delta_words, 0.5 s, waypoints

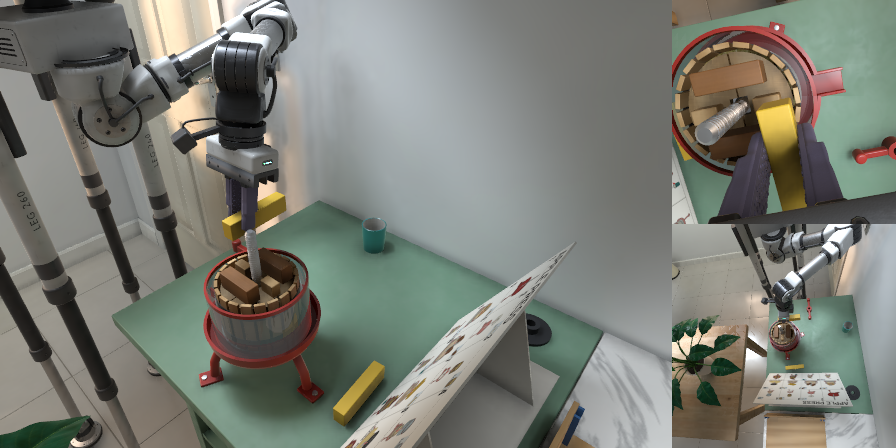R -156 373 584, -11 99 -13, -76 0 65, 21. Base. Camera 646, -1 55 83, 100 2 0

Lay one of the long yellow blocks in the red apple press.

R left 20 down 16 near 47 cw 2 close 11
